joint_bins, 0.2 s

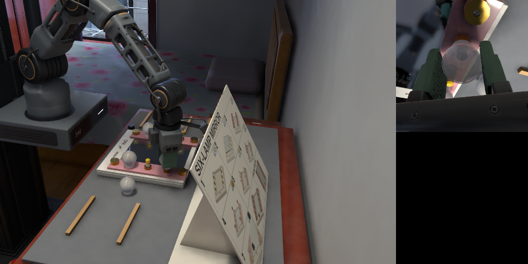R joints 22 38 95 0 48 128, 514 -182 80, -1 1 -100, 50 -87 -1, 40. Torso joints 440. Base. Camera 716 -966 599, -13 87 -47, 98 18 6

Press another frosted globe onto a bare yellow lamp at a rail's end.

128 130 129 128 126 128 84 128 128 128 128
